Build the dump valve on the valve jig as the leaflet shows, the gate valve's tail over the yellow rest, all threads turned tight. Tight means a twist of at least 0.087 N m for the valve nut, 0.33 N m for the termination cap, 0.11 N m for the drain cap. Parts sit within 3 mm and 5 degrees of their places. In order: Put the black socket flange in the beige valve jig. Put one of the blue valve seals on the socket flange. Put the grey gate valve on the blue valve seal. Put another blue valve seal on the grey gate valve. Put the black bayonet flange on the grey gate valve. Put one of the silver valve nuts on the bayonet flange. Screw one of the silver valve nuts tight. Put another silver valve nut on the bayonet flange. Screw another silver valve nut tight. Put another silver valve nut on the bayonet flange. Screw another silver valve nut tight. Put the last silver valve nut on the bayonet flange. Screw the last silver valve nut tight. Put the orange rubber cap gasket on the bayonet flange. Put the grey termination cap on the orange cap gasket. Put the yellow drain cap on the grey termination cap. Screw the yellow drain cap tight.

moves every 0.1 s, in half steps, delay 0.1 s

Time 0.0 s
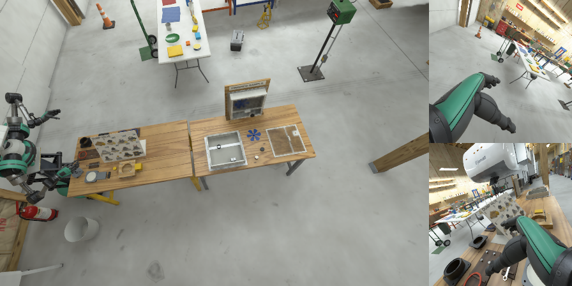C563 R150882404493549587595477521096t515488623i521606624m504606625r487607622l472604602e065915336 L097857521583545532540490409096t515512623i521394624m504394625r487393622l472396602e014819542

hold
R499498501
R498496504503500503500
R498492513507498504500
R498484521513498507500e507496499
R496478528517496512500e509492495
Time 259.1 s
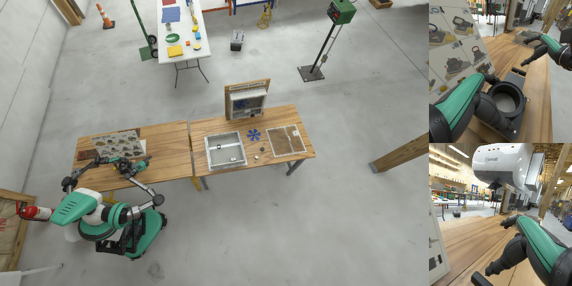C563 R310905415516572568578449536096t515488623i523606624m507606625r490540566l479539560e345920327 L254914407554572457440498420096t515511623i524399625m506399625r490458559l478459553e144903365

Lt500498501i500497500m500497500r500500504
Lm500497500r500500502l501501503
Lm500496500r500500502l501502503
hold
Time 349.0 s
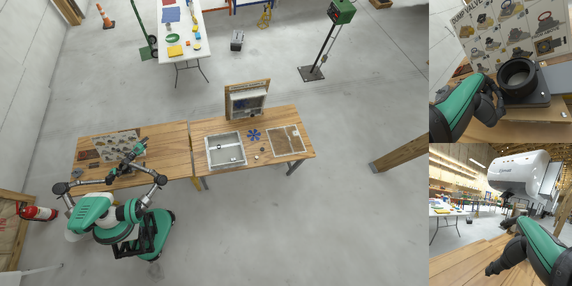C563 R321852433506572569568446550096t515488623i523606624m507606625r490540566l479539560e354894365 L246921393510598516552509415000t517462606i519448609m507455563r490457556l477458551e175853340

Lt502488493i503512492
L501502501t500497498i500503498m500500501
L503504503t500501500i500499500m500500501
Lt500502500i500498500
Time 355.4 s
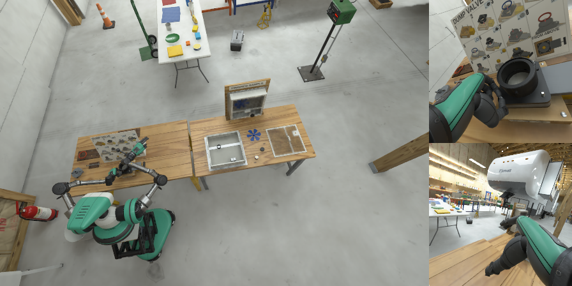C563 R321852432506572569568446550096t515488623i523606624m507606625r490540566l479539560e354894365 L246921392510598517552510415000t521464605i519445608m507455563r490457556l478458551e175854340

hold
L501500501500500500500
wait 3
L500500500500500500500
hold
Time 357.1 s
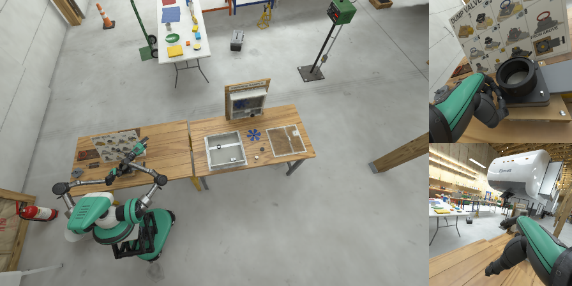C563 R321852432506572569568446550096t515488623i523606624m507606625r490540566l479539560e354894365 L246921392510598516551509414003t520466605i518442608m507455564r490457556l478459551e175854340

L500504500t498502501m500501507r500502506l501501505
Lt498499501m499500505r500501505l501501504
Lt499499500i500501500m499500504r500500504l501501504
Lt500497500i501503499m500500501r500500501l501501501
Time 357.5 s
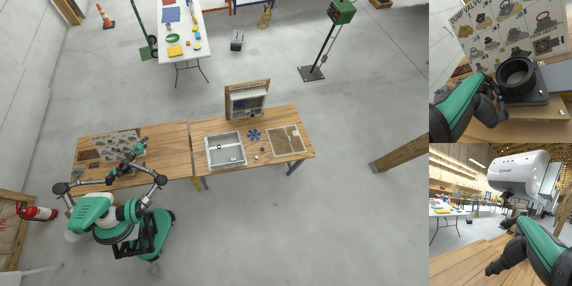C563 R321852432506572569568446550096t515488623i523606624m507606625r490540566l479539560e354894365 L246921392510598516551508414008t518470606i518437607m507457572r490460563l478460557e175854341

Lt500497499i500504498m500500498r500499498l500500498
Li500504499m500500497r500500497l501500497
Lt500500501i499498501m500500502r500500502l500500502
Lm500500503
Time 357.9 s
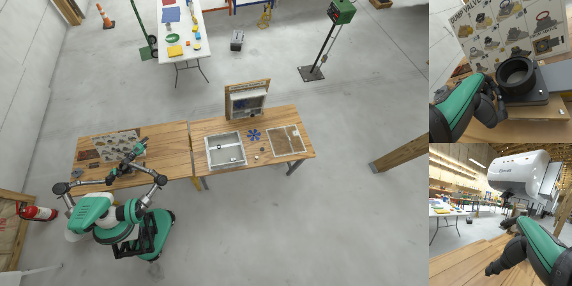C563 R321852432506572569568446550096t515488623i523606624m507606625r490540566l479539560e354894365 L246921392510598516551508414004t517468605i518441606m506457571r491460563l479461556e175854341

Ll500500503
Lt500500501
hold
hold
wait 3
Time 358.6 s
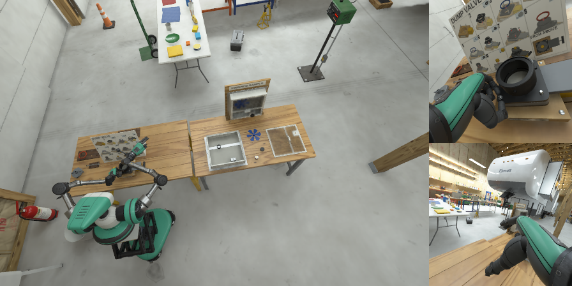C563 R321852432506572569568446550096t515488623i523606624m507606625r490540566l479539560e354894365 L246921392510598516551508414006t517469606i518437608m506457574r491460566l479461560e175854340

hold
Lt500504501i500496500
Lt500505502
Lt500504501
Lt500503501
L501500501
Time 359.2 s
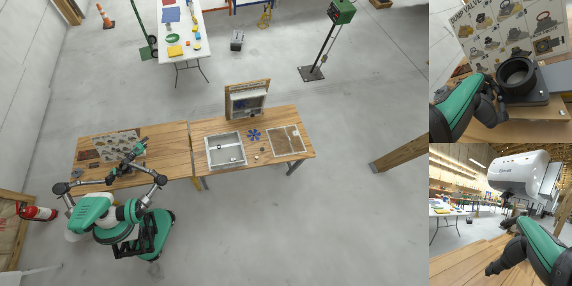C563 R321852432506572569568446550096t515488623i523606624m507606625r490540566l479539560e354894365 L246921392510598516551508414012t517473607i518434607m506457574r491460566l479461560e175854341

L500492500t500500499i499500501
L500480500
L497464500503500500500
L489448500508496500500t500499500
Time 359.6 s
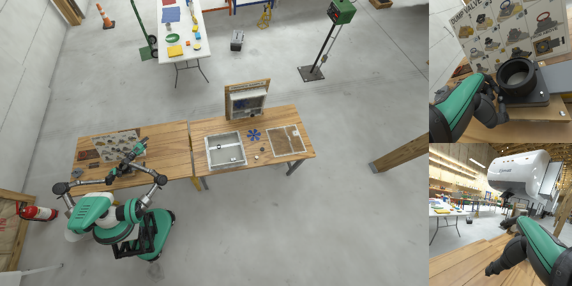C563 R321852433506572569568446550096t515488623i523606624m507606625r490540566l479539560e354894365 L246919393510598516551509414013t517473606i517433608m506457574r491460566l479461560e174853340

L469436502518492499500e478474468
L445430506533484499500
L419432508547476500500
L399436510554468501500
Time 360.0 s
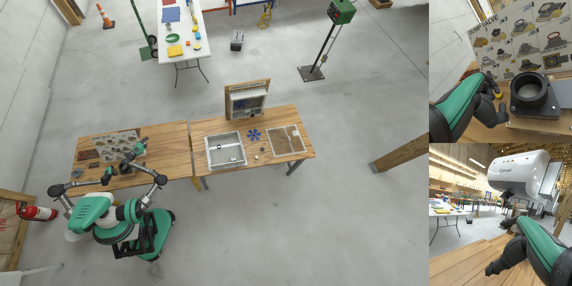C563 R321852433506572569568446550096t515488623i523606624m507606625r490540566l479539560e354894365 L238906394509594534558523422012t517473606i517434608m506457574r491460566l479461560e167848332

L386440514554462504500e460494455
L382446518547460505500e467496460
L381448520537462507500e464502459
L379448521527466508500e461508457
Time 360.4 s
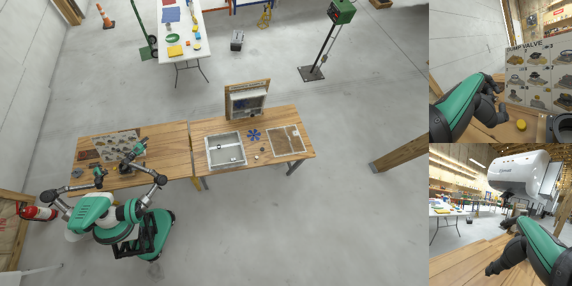C563 R321852432506572569568446550096t515488623i523606624m507606625r490540566l479539560e354894365 L217894398496578562572545448012t517473606i517434608m506457574r491460566l479461560e161848324

L376446524515470507500e459510451
L376446524506476506500e459516448
L376444524498480504500e455532449
L381446522497486503500
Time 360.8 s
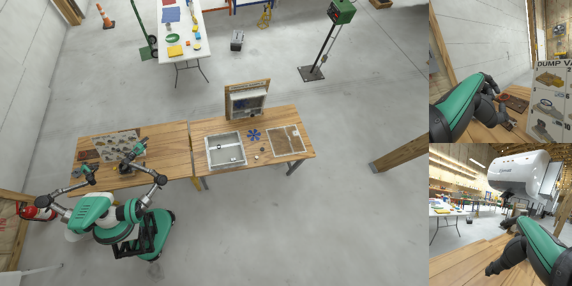C563 R321852433506572569568446550096t515488623i523606624m507606625r490540566l479539560e354894365 L188881403478569568579554471012t517473606i517434608m506457574r491460566l479461560e149852311

L392452523496490501500
L410456519496494501500e477528473
L439468511496496501500e485522484
L464480506
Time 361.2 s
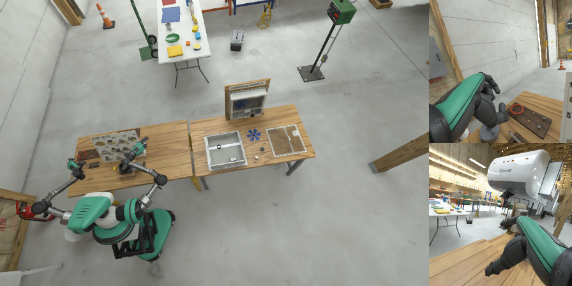C563 R321852433506572569568446550096t515488623i523606624m507606625r490540566l479539560e354894365 L168872407473572564580554474012t517473606i517434608m506457574r491460566l479461560e145857306

L484490504
hold
hold
hold
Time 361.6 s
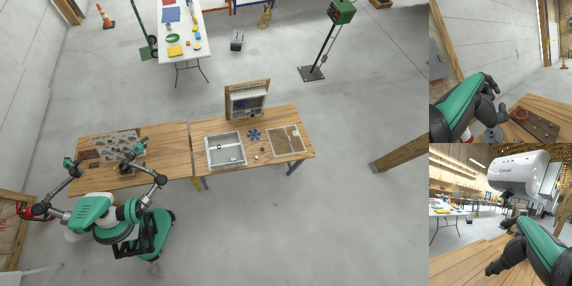C563 R321852433506572569568446550096t515488623i523606624m507606625r490540566l479539560e354894365 L163870408472572564580554474012t517473606i517434608m506457574r491460566l479461560e144859304

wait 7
B501504500
B505513500
B510525499
B515536499
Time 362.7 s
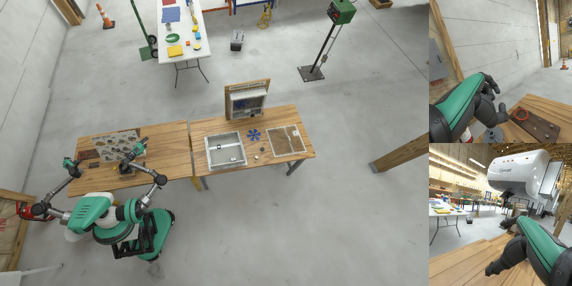C563 R321852433506572569569447550096t515488623i523606624m507606625r490540566l479539560e352894365 L162869408472572564580554474012t517473606i517434608m506457574r491460566l479461560e141859305

B518546499
B521554499
B523559498
B524562498
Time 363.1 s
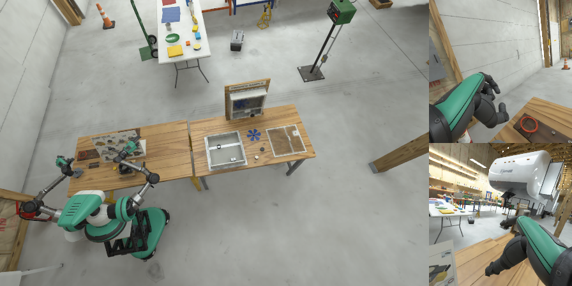C563 R301852437506572569569447549096t515488623i523606624m507606625r490540566l479539560e333895369 L142870413472572564580554474012t517473606i517434608m506457574r491460566l479461560e122859309

B524562499
B524560499
B522555499
B519548499
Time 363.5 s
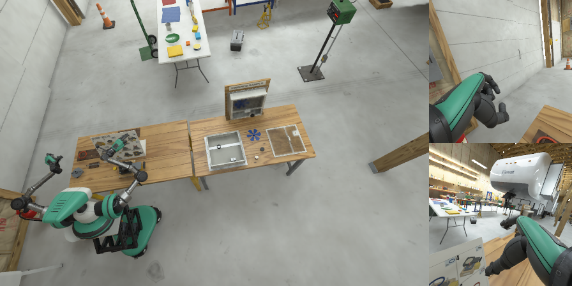C563 R274852442507572569569446549096t515488623i523606624m507606625r490540566l479539560e307894375 L115870419473572564580554474012t517473606i517434608m506457574r491460566l479461560e096859316

B515538499
B511527499
B506515500
L509496497
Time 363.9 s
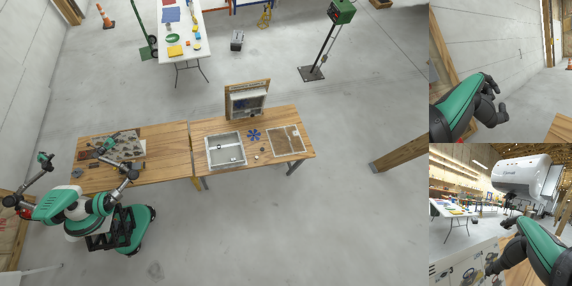C563 R257852446507572569569446549096t515488623i523606624m507606625r490540566l479539560e290894378 L098870424473572564580554473012t517473606i517434608m506457574r491460566l479461560e079859320

hold
hold
hold
hold
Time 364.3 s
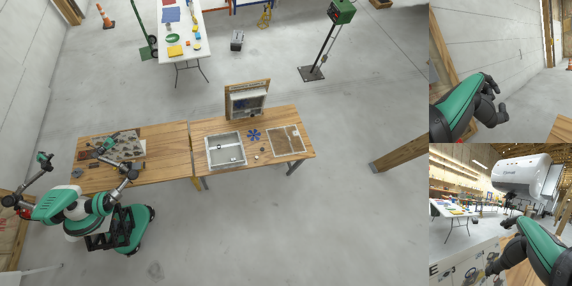C563 R257852446507572569569447549096t515488623i523606624m507606625r490540566l479539560e288894379 L098870424473572564580554474012t517473606i517434608m506457574r491460566l479461560e077859320

hold
hold
hold
hold
